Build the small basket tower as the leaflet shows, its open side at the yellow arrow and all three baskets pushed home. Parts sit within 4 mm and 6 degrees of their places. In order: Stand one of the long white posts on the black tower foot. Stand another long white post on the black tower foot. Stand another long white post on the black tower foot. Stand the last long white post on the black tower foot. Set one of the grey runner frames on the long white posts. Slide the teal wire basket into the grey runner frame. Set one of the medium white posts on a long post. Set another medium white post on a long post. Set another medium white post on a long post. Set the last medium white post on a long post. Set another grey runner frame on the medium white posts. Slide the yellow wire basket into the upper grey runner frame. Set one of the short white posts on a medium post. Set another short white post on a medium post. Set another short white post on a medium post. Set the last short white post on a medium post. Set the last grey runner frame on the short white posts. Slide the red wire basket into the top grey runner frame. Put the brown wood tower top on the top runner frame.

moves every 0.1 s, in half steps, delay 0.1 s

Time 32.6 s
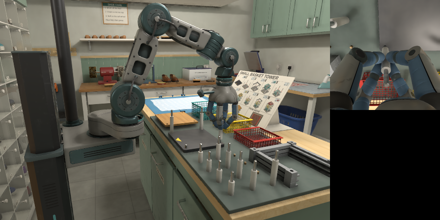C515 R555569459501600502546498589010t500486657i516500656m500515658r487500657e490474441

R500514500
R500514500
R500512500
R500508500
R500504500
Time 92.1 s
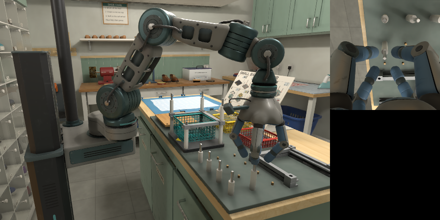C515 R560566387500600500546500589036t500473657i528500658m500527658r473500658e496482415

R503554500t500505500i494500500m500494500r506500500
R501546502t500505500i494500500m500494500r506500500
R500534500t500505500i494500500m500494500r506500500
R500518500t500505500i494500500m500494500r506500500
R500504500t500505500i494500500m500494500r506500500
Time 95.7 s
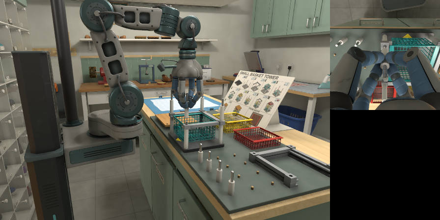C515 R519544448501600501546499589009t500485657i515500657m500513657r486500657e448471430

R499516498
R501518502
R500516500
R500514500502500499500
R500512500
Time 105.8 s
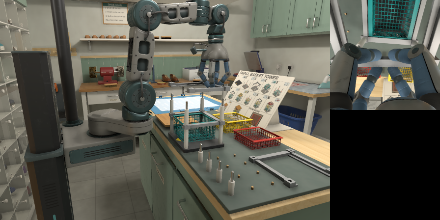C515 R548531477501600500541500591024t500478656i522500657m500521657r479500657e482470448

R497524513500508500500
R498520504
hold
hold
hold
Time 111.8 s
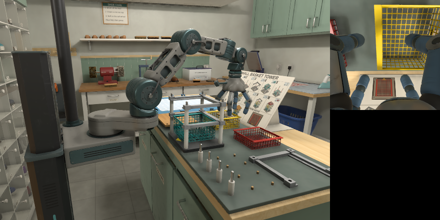C515 R581568514500600500546500589102t500439657i560500657m500560657r439500657e519489480

R465500536499502498500
R471500531
R479500522
R490500510
hold
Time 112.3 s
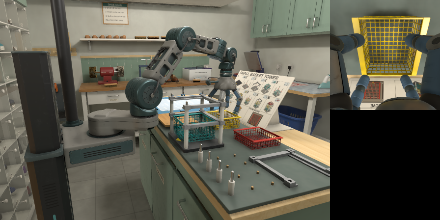C515 R573567522501600499547500588102t500439657i560500657m500560657r439500657e515486483

hold
R497514503
R494530508
R494540508
R495542504501500502500
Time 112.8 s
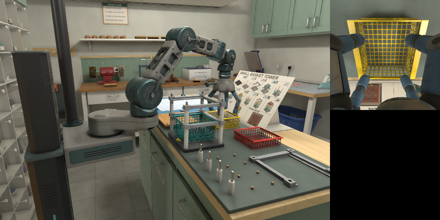C515 R572570523500600499547500588102t500439657i560500657m500560657r439500657e515487484

R498536501
R500528500
R499516498
hold
hold
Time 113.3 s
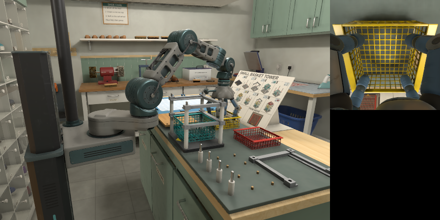C515 R572579524500600500547500588102t500439657i560500657m500560657r439500657e517489485

hold
R501500502t500495500i506500500m500506500r494500500
R501502502t500487500i513500500m500513500r487500500
hold
Rm500508500r492500500
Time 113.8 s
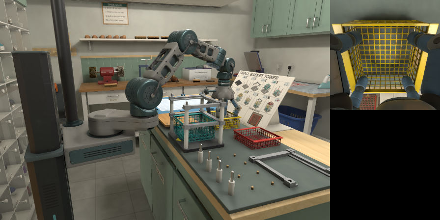C515 R572579524500600500547500588117t500432657i567500657m500567657r432500657e517489485

Rt500494500i507500500m500507500r493500500
Rt500493500i508500500m500508500r492500500
Rt500492499i510500499m500509499r491500499
Rt500491499i511500499m500510499r490500499
R500498500i512500499m500511499
R500486500t500490498i513500498m500512498r489500498
R500468500t500489498i514500497m500513498r488500498
R500446500t500488498i515500497m500514498r487500498
R499428498t500487498i516500497m500515498r486500498
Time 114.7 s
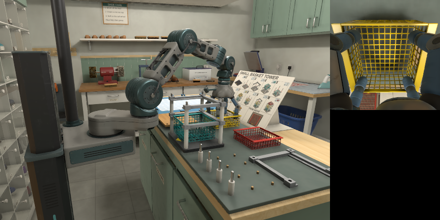C515 R572576524500600500547500588118t500431658i568500659m500568658r432500658e516488485

R500410500t500486497i518500496m500517497r485500497
R500396500i519500496m500518497r484500497
R498388501t500485497i520500496m500519496r483500496
R496388495t500484497i521500496m500520496r482500496
R485394481t500483496i522500495m500521495r481500496
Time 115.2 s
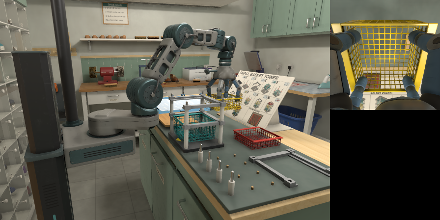C515 R572551524500600500547500588118t500431658i568500658m500568659r431500658e512483484

R472402466t500482496i523500495m500522495r480500496
R454418447500500500500t500481496i524500494m500523494r479500495
R442436432i526500494m500524494r478500495
R433454421t500480496i527500494m500525494r477500495e435468424
R429468416t500479495i528500493m500526493r476500494
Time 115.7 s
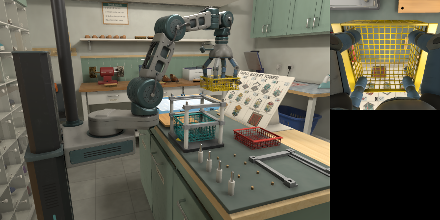C515 R562528513500600500547500588118t500431658i568500658m500568658r431500658e502475476

R429480413t500478495i529500493m500527493
R428488415t500477495i530500492m500528493r475500494
R426498413i531500491m500529492r474500493
R426504413t500476494i532500491m500530492r473500493
R431508419498498501500t500475494i533500491m500531492r472500493
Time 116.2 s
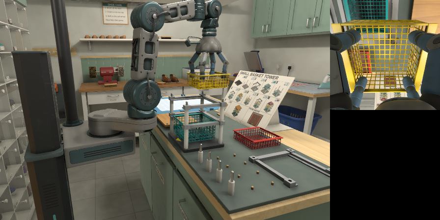C515 R543523491501600500547499588118t500431658i568500658m500568658r431500658e481469455

R440512430t500474494i534500490m500532491r471500492
R453520443t500473494i536500490m500533491r470500492
R466526458t500472493i537500489m500534490r469500491
R482526478i538500489m500535490r468500491
R494524492t500471492i539500488m500536489
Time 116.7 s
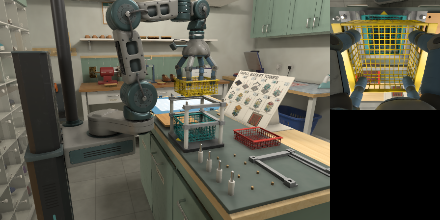C515 R529527474500600500546499589119t500430658i568500658m500568658r431500658e464470442

R500516500500500500500i540500487m500537488r467500490
Rt500470491i541500487m500538488r466500490
Rt500469491i542500486m500539487r465500489
Rt500468491i543500486m500540487r464500489
Rt500467490i544500485m500541486r463500488
Ri545500485m500542486r462500488
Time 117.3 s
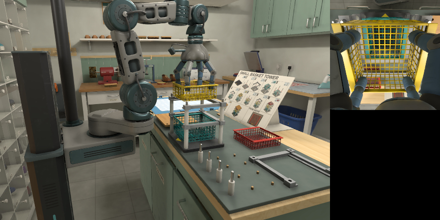C515 R528530473500600500546500589119t500430658i568500658m500568658r431500658e463470441

R498502501t500466489i546500483m500543485r462500487
R500510503t500465489i547500483m500544485r461500487
R501522502i548500482m500545484r460500486
R500532500i549500482m500546484r459500486
R500542500i549500481m500547483r458500486
R500550500i550500481m500548482r457500485
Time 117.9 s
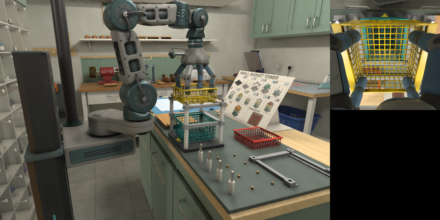C515 R528535473500600500546500589119t500431658i568500658m500568658r431500658e463470441

R500548500t500464489
R500538500m500549481r456500484
R500526500m500550481r455500484
R500520500r454500483
R500514500r454500482
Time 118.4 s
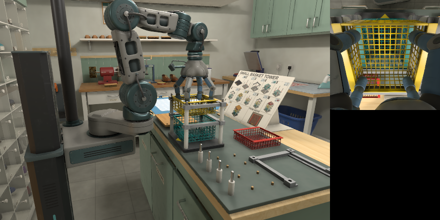C515 R528546473500600500546500589119t500430658i568500658m500568658r431500658e464470441

R500510500r453500482
R503508500t500463488r452500481
R507506502
R507502502r451500481
hold
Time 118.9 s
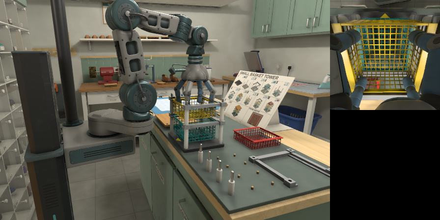C515 R529549473500600500546500589119t500430658i568500658m500568658r431500658e465470441

hold
Rt500462488
hold
Rt500500499i503500499m500503499r497500499
R500498500t500507499i494500499m500494499r506500499
Rt500509499i491500499m500491499r509500499
R500498500t500511500i489500500m500489500r511500500
R500490500t500512500i488500500m500488500r512500500
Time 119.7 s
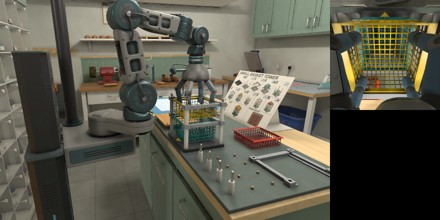C515 R529549473500600500546500589110t500436657i564500657m500564657r435500657e466470442

R500472500t500512500i488500500m500488500r512500500
R500452500t500512500i488500500m500488500r512500500
R500432497t500512500i488500500m500488500r512500500
R501428476t500512500i488500500m500488500r512500500
R499440442t500512500i488500500m500488500r512500500e485500481
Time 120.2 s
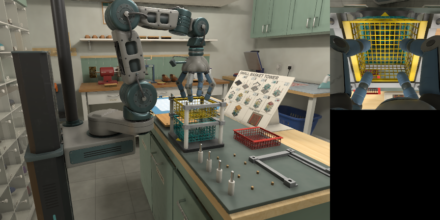C515 R529539473501600500546499589075t500454657i547500658m500547658r452500658e464470441

R499462413t500512500i488500500m500488500r512500500
R500484399t500505500i490500500m500489500r512500500
R500506399t500505500i495500500m500494500r505500500
R500524399t500501500i499500500m500499500
R498538403t500509497i489500496m500489496r510500496
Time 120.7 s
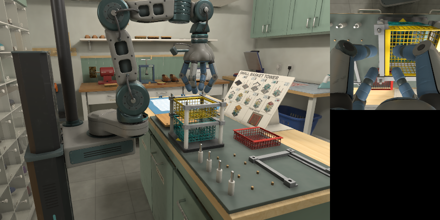C515 R529531452500600501546499589045t500468657i532500658m500531658r468500658e459470437

R499552410t500501500i499500500m500498500r502500500
R500566425t500506498i490500497m500490497r510500497
R501580438t500497502i503500502m500503502r497500502
R501586458t500498501i503500501
R499584477
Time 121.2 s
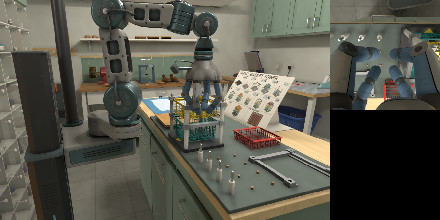C515 R529546429500600501546499589032t500474656i525500656m500524656r475500656e458469434

R500574490
R499562498
R501548502m500501500
R501534502
R500520500
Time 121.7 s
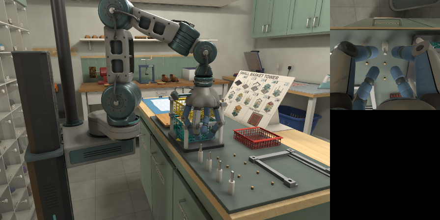C515 R529565426500600501546500589039t500471657i530500657m500529658r470500658e464469432

hold
hold
hold
R498524501t500505500i495500500m500494500r506500500
R498546501498500501500
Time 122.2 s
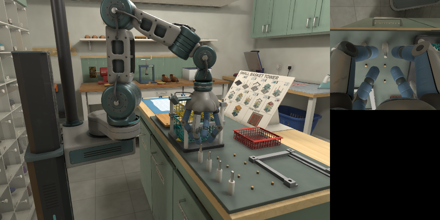C515 R529568426500600500546500589040t500471657i530500657m500529658r470500658e465469432

R501556502t500505500m500494500r506500500
R501552502t500505500i495500500m500494500r506500500
R500542500t500505500i495500500m500494500r506500500
R499530498t500505500m500494500r506500500
R500516500t500505500i495500500m500494500r506500500
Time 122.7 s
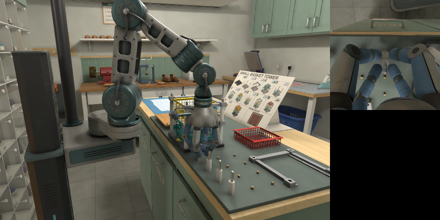C515 R529581426499600500546500589022t500479658i522500657m500520658r480500658e473470432

Rt500505500i495500500m500494500r506500500
Rt500505500i495500500m500494500r506500500
Rt500505500i495500500m500496499r506500499
R500498500t500500499i495500500m500499499r501500499
R500488500t500504497i495500497m500492496r507500496
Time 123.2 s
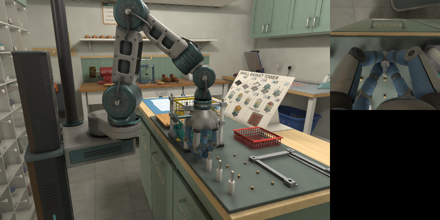C515 R529582426500600500546500589012t500484659i517500658m500515659r485500659e475470432

R500472500t500510495i488500493m500484492r516500492
R500452500t500512494i486500491m500482490r518500490
R500436500t500511495m500483491r517500491
R501418502i485500492m500482490r517500490e455498498
R501404507t500512494i484500491m500480489r519500489e455498498
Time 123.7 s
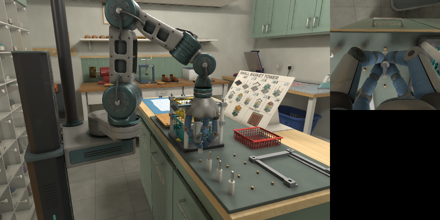C515 R529570426500600500546500589010t500485657i515500657m500514658r486500658e468469433

R502396519t500513493i482500489m500478487r521500487
R507396533t500514493i481500489m500477487r522500487
R512404552
R512414568
R515424581
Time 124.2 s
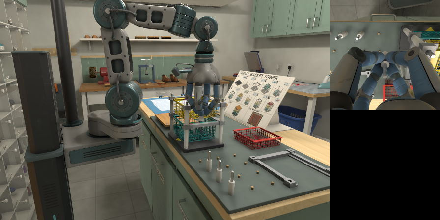C515 R531544435500600499546500589009t500485657i515500657m500514658r486500658e459469434

R515436591
R518448599
R519456603
R519466606
R518474607
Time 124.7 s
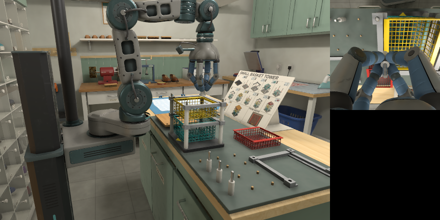C515 R535529460500600500546500589009t500485657i515500657m500514658r486500658e465469440

R517480610
R519484609
R517492600
R515498588
R511502574
